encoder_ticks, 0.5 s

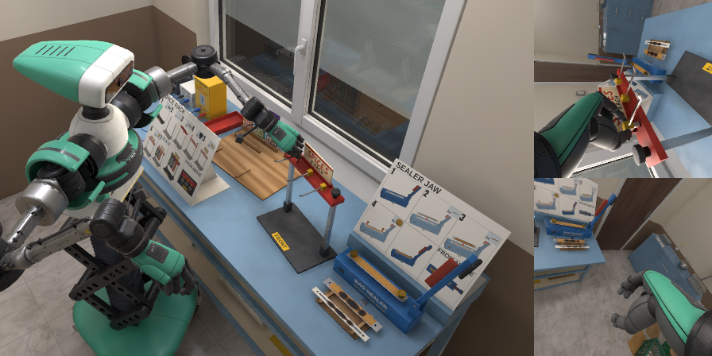R joints 107 90 -70 103 89 -86 12, 436 -452 461, 0 0 -100, 100 1 0, 38, tips 15 21 124, 23 73 126, 6 73 125, -10 40 66, -21 39 59. L joints 107 60 -102 110 50 -51 5, 597 236 330, 51 45 -74, -68 73 -3, 3, tips 15 -33 124, 16 -58 125, 7 -45 63, -10 -42 56, -22 -42 51. Torso joints 296. Base. Camera 740 -1002 1317, -14 73 -66, 97 23 4
3268,3071,1250,3220,3063,1073,2188,38,15,21,124,23,73,126,6,73,125,-10,40,66,-21,39,59,3266,2735,891,3301,2617,1464,2109,3,15,-33,124,16,-58,125,7,-45,63,-10,-42,56,-22,-42,51,296,0,0,2048

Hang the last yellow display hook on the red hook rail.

3268,3068,1250,3219,3062,1072,2189,38,15,21,124,23,73,126,6,74,125,-10,40,66,-21,39,59,3256,2733,892,3299,2601,1464,2121,0,20,-57,114,20,-35,114,7,-45,63,-10,-43,56,-22,-42,51,296,0,0,2048
